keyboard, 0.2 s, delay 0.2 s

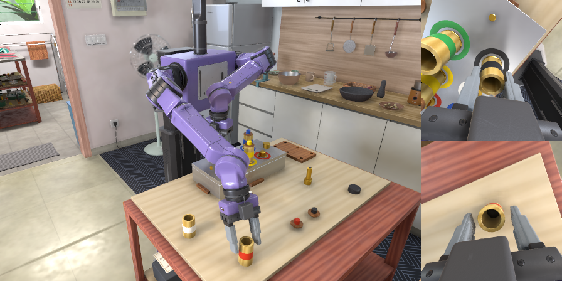R 87 561 574, 17 93 -34, -90 0 -44, 58. L 27 493 1002, 0 100 0, -86 0 52, 36. Base. Camera 634, 0 42 91, 100 1 0

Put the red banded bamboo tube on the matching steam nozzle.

R> r1 x32 L> x10
